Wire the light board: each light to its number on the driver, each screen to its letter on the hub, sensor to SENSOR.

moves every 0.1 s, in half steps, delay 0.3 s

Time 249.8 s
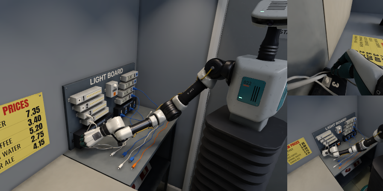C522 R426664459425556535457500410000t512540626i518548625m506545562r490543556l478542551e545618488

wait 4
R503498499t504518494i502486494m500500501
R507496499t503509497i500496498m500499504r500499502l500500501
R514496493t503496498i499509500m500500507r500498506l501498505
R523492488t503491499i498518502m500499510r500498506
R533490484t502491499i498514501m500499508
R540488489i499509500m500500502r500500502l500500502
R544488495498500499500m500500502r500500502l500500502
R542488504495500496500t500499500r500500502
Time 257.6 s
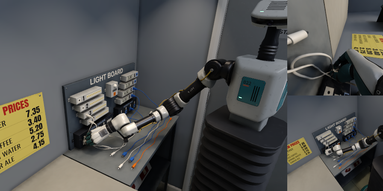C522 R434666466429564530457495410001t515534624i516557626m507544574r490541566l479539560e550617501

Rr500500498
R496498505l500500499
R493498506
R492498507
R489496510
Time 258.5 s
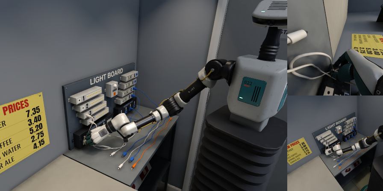C522 R434666466429565529457494410000t516535624i516555626m507544571r490541563l479539557e549617500

R484500510t498510497i502487496r500500499l500501499
hold
Rt499512497i502485495m500500499
Rt500513496i503484494r500500499l500500499
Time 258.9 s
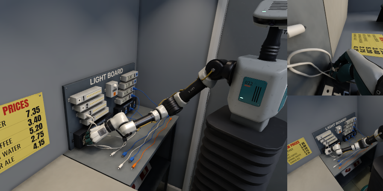C522 R432665467429564529457494410001t517536624i516558626m507544571r490541563l479539557e548616500

R501500503t499511496i502486495
R505500502t499505498i501493497m500499502r500500501l500499501
R508500501t498497500i499502499m499499504r500500502l500500502
Rt499495500i500505499m499500502l500500503
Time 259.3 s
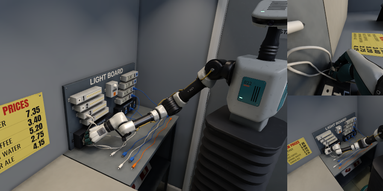C522 R431665467429564529457494410000t517536625i516558626m507544570r490541562l478540556e548616500

R510498498t499494500i500504499m500500502r500500502
R514498493i500503499m500500502r500500502
R516498488t500499500
R516498488i499500500m500500501r500500502l501499501
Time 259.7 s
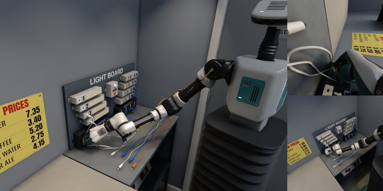C522 R431666468429564530457495410004t515534624i515562626m506543573r490541563l478540558e548616500

R513498491
R509498495
hold
hold
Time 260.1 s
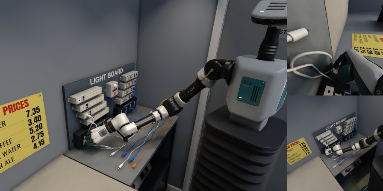C522 R434666466429564530457495410008t515530624i515564625m506543575r490541565l478540559e550617501

hold
R500494500t500504500i500496500
R498492499
Rt500504500i501496500
R500494500t500504500i501496500
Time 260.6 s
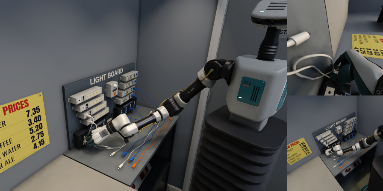C522 R435666466429564530457495410008t515531624i515564625m506543575r490540566l479539560e551618501

Rt500504500i501496500
Rt500499500i500496500
R500496500i500496500
R497498501t500507498i500494498m500500499r500500499
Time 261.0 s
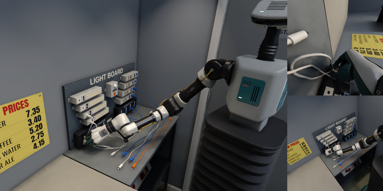C522 R434666466429564530457495410001t515535624i516558625m506543575r490540566l479539560e550617501

R497498503t500509498i501493498m500500497r500500498l500500498
R497498503r500500497
R496498505i501494498m500500497l500500498
R491498505t500508498r499500498l500501498
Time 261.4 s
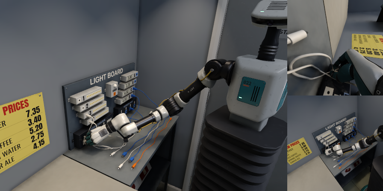C522 R434666466429564530457495410000t516535624i516555625m506543574r490540566l479539560e550617500

R488498508
R486498511
R484500512
R481500513
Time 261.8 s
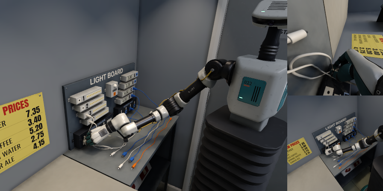C522 R434666466429564530457494410000t517536625i516555625m506544571r490540563l479539557e550617500

hold
hold
Rt498510497i502489497
Rt499512496i502488496m500500499
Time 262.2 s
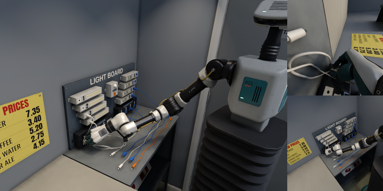C522 R433665466429564529457494410000t519536625i516558626m506544571r490540562l478540556e549617500

hold
Rt499514496i502486495r500501499l501500499
R501500503t499512496i502487495
R504500500t498505498i500494498m500500501r500500501l500500501
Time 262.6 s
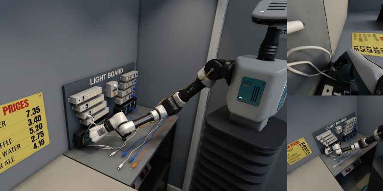C522 R431665468429564530457494410000t517536625i516558626m506544570r490540562l478540556e548616500

R507500499t498497499i500502499m500500502r500500502l500499503
Rt498494500i499505500l500499504
R508500497t499494500i500504499m500500502r500500502
R512498492t499496500i499503499m500500502r500500502
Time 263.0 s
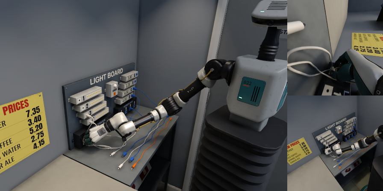C522 R431665467429564530457494410001t517536625i516559626m506544570r490541562l479540556e548616500

R516498490t500499500i500501500
R518496488m500500501
R515498491
hold
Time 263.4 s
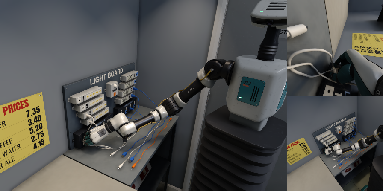C522 R433666467429564530457495410009t515530624i515563625m507544573r490541565l478539560e549617500

hold
hold
R498494499t500505500i500495500
R497492501
